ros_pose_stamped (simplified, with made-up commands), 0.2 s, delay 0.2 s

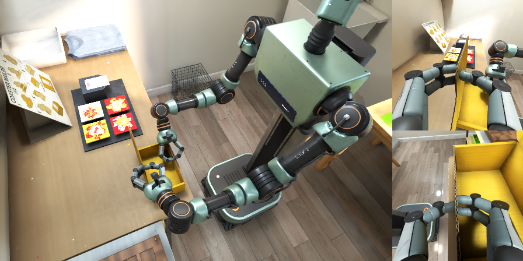R 504 -62 44, 4 79 -61, 100 -5 0, 0, tips 0 -9 128, 12 6 129, -12 6 129. L 653 22 257, 18 -95 -26, -98 -18 -5, 1, tips 0 10 129, 12 -8 131, -12 -8 131. Base. Camera 700 420 1028, -30 -49 -82, -90 43 7
right_pose: {position: {x: 0.5044, y: -0.0616, z: 0.0439}, orientation: {x: -0.649, y: -0.621, z: -0.320, w: 0.303}}
right_gripper: {position: 0.0000}
right_thumb: {thumb_x: 0.0000, thumb_y: -0.0091, thumb_z: 0.1279}
right_index: {index_x: 0.0115, index_y: 0.0060, index_z: 0.1292}
right_middle: {middle_x: -0.0115, middle_y: 0.0059, middle_z: 0.1295}
left_pose: {position: {x: 0.6529, y: 0.0221, z: 0.2574}, orientation: {x: 0.597, y: -0.521, z: 0.481, w: 0.375}}
left_gripper: {position: 0.0012}
left_thumb: {thumb_x: 0.0000, thumb_y: 0.0103, thumb_z: 0.1291}
left_index: {index_x: 0.0115, index_y: -0.0083, index_z: 0.1307}
left_middle: {middle_x: -0.0115, middle_y: -0.0076, middle_z: 0.1306}
base: {forward: 0.0000, left: 0.0000, turn_left: 0.000}

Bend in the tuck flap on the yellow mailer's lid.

right_pose: {position: {x: 0.5027, y: -0.0623, z: 0.0341}, orientation: {x: -0.651, y: -0.620, z: -0.316, w: 0.304}}
right_thumb: {thumb_x: 0.0000, thumb_y: 0.0031, thumb_z: 0.1196}
right_index: {index_x: 0.0115, index_y: -0.0047, index_z: 0.1243}
right_middle: {middle_x: -0.0115, middle_y: -0.0048, middle_z: 0.1234}
left_pose: {position: {x: 0.6564, y: 0.0205, z: 0.2550}, orientation: {x: 0.573, y: -0.550, z: 0.496, w: 0.351}}
left_gripper: {position: 0.0000}
left_thumb: {thumb_x: 0.0000, thumb_y: -0.0036, thumb_z: 0.1192}
left_index: {index_x: 0.0115, index_y: 0.0021, index_z: 0.1234}
left_middle: {middle_x: -0.0115, middle_y: 0.0027, middle_z: 0.1235}
base: {forward: -0.0001, left: 0.0000, turn_left: 0.000}
